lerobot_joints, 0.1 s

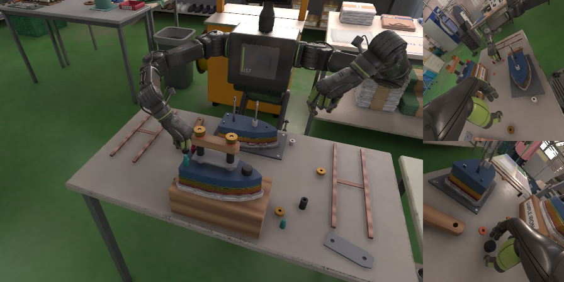R joints 86 36 -81 67 116 -74 -60, 564 -152 18, 1 0 -100, 5 100 0, 43, tips 15 18 124, 24 75 125, 6 76 125, -10 40 66, -21 39 60. L joints 103 57 -69 83 117 -93 -30, 471 269 222, -5 -1 -100, -40 92 1, 29, tips 15 -24 125, 24 -69 126, 6 -69 126, -10 -40 66, -21 -39 60. Torso joints 233. Base. Camera 1228 191 667, -72 -26 -64, -34 94 0
{"right_j1.pos": 85.7, "right_j2.pos": 35.9, "right_j3.pos": -81.3, "right_j4.pos": 66.9, "right_j5.pos": 115.7, "right_j6.pos": -73.9, "right_j7.pos": -60.1, "right_grip.pos": 44, "right_thumb_x.pos": 14.9, "right_thumb_y.pos": 18.0, "right_thumb_z.pos": 124.3, "right_index_x.pos": 23.6, "right_index_y.pos": 75.4, "right_index_z.pos": 125.4, "right_middle_x.pos": 6.2, "right_middle_y.pos": 75.8, "right_middle_z.pos": 125.2, "right_ring_x.pos": -9.7, "right_ring_y.pos": 39.9, "right_ring_z.pos": 65.9, "right_little_x.pos": -21.0, "right_little_y.pos": 38.8, "right_little_z.pos": 59.6, "left_j1.pos": 102.9, "left_j2.pos": 56.6, "left_j3.pos": -69.2, "left_j4.pos": 82.7, "left_j5.pos": 117.3, "left_j6.pos": -92.8, "left_j7.pos": -29.6, "left_grip.pos": 31, "left_thumb_x.pos": 15.3, "left_thumb_y.pos": -24.4, "left_thumb_z.pos": 124.6, "left_index_x.pos": 23.8, "left_index_y.pos": -68.7, "left_index_z.pos": 125.7, "left_middle_x.pos": 6.4, "left_middle_y.pos": -68.8, "left_middle_z.pos": 125.9, "left_ring_x.pos": -9.9, "left_ring_y.pos": -40.2, "left_ring_z.pos": 65.9, "left_little_x.pos": -21.4, "left_little_y.pos": -38.9, "left_little_z.pos": 59.7, "t1.pos": 233.2, "forward.pos": 0.0, "left.pos": 0.0, "turn_left.pos": 0.0}

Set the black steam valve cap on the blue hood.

{"right_j1.pos": 85.8, "right_j2.pos": 35.8, "right_j3.pos": -81.3, "right_j4.pos": 66.9, "right_j5.pos": 115.7, "right_j6.pos": -73.9, "right_j7.pos": -60.1, "right_grip.pos": 34, "right_thumb_x.pos": 14.9, "right_thumb_y.pos": 23.0, "right_thumb_z.pos": 124.3, "right_index_x.pos": 23.6, "right_index_y.pos": 70.4, "right_index_z.pos": 125.4, "right_middle_x.pos": 6.1, "right_middle_y.pos": 70.8, "right_middle_z.pos": 125.2, "right_ring_x.pos": -9.7, "right_ring_y.pos": 40.0, "right_ring_z.pos": 66.0, "right_little_x.pos": -20.7, "right_little_y.pos": 38.8, "right_little_z.pos": 59.5, "left_j1.pos": 102.9, "left_j2.pos": 56.6, "left_j3.pos": -69.2, "left_j4.pos": 82.7, "left_j5.pos": 117.3, "left_j6.pos": -92.8, "left_j7.pos": -29.6, "left_grip.pos": 31, "left_thumb_x.pos": 15.2, "left_thumb_y.pos": -24.6, "left_thumb_z.pos": 124.6, "left_index_x.pos": 23.8, "left_index_y.pos": -69.1, "left_index_z.pos": 125.9, "left_middle_x.pos": 5.9, "left_middle_y.pos": -69.5, "left_middle_z.pos": 126.0, "left_ring_x.pos": -9.9, "left_ring_y.pos": -40.3, "left_ring_z.pos": 65.3, "left_little_x.pos": -20.9, "left_little_y.pos": -39.0, "left_little_z.pos": 59.5, "t1.pos": 233.2, "forward.pos": 0.0, "left.pos": 0.0, "turn_left.pos": 0.0}
